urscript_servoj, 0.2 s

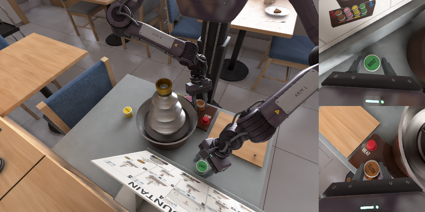R joints 66 8 -117 103 -41 -46 -59, 301 100 816, 28 31 -91, 74 -67 0, 41. L joints 46 45 -72 75 -42 -16 -115, 571 219 794, 34 -24 -91, -59 -81 -1, 58. Torso joints 810. Base. Camera 802 230 1455, -49 -37 -79, -52 85 -8
servoj([1.1479, 0.1345, -2.0484, 1.8026, -0.7122, -0.8110, -1.0266]) # right
rq_move(159) # right
servoj([0.8090, 0.7767, -1.2565, 1.3031, -0.7275, -0.2791, -2.0028]) # left
rq_move(120) # left
set_torso([0.810])
set_base([0.000, 0.000, 0.0000])

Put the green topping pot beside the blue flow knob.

servoj([1.1465, 0.1341, -2.0550, 1.7969, -0.7002, -0.8093, -1.0340]) # right
rq_move(170) # right
servoj([0.8090, 0.7764, -1.2569, 1.3009, -0.7269, -0.2776, -2.0042]) # left
rq_move(130) # left
